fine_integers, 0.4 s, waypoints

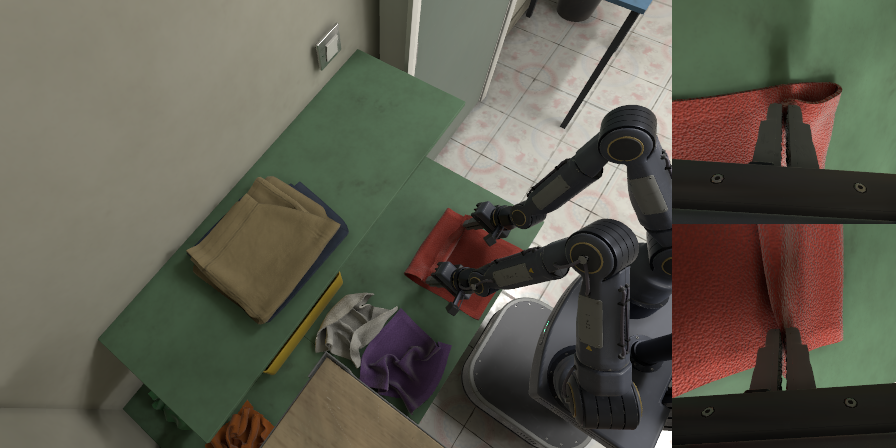R 493 -103 812, 54 11 -83, 84 0 54, 4. L 491 112 813, 54 11 -84, 84 0 54, 4. Base. Camera 410 489 2070, 31 -27 -91, -80 -59 -10
49253,-10265,81219,19010,19603,6742,356,49115,11154,81294,19034,19619,6712,362,0,0,0

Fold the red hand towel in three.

49005,-10310,81307,19290,19848,6367,1556,48999,11157,81461,19305,19867,6343,1563,30,33,4
